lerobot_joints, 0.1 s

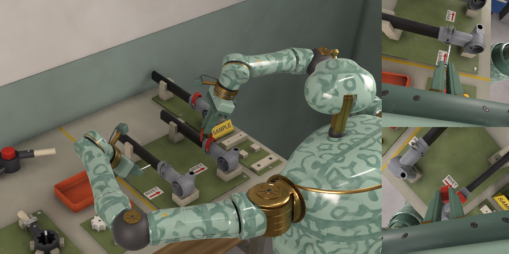R joints 115 16 -86 94 -112 92 -9, 526 39 165, 16 30 -94, 87 -49 0, 14. L joints 96 65 -78 88 -81 94 -98, 540 291 117, 0 -69 -73, -100 -1 1, 6. Torso joints 214. Base. Camera -529 1110 1249, 59 -56 -59, -66 -75 5
{"right_j1.pos": 115.0, "right_j2.pos": 15.7, "right_j3.pos": -86.1, "right_j4.pos": 93.6, "right_j5.pos": -112.5, "right_j6.pos": 92.2, "right_j7.pos": -8.6, "right_grip.pos": 13, "left_j1.pos": 95.6, "left_j2.pos": 65.2, "left_j3.pos": -77.6, "left_j4.pos": 87.5, "left_j5.pos": -81.3, "left_j6.pos": 94.2, "left_j7.pos": -98.4, "left_grip.pos": 5, "t1.pos": 214.3, "forward.pos": 0.0, "left.pos": 0.0, "turn_left.pos": 0.0}

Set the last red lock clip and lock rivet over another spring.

{"right_j1.pos": 114.5, "right_j2.pos": 8.3, "right_j3.pos": -86.0, "right_j4.pos": 84.3, "right_j5.pos": -109.3, "right_j6.pos": 91.0, "right_j7.pos": -19.8, "right_grip.pos": 0, "left_j1.pos": 95.5, "left_j2.pos": 65.3, "left_j3.pos": -77.6, "left_j4.pos": 87.5, "left_j5.pos": -81.2, "left_j6.pos": 94.2, "left_j7.pos": -98.4, "left_grip.pos": 0, "t1.pos": 214.3, "forward.pos": 0.0, "left.pos": -0.1, "turn_left.pos": 0.0}
